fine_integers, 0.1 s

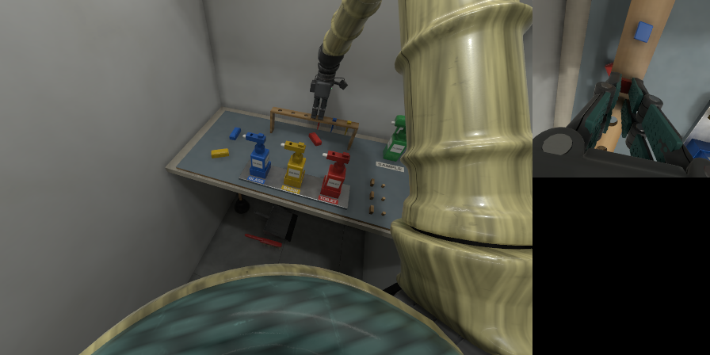R 832 -406 154, 0 0 -100, -85 53 0, 13. Camera 126 -18 643, 63 -14 -76, -22 -97 0
83206,-40576,15415,15252,-27459,-10,1278

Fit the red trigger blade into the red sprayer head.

83160,-40512,17061,15252,-27458,-9,30
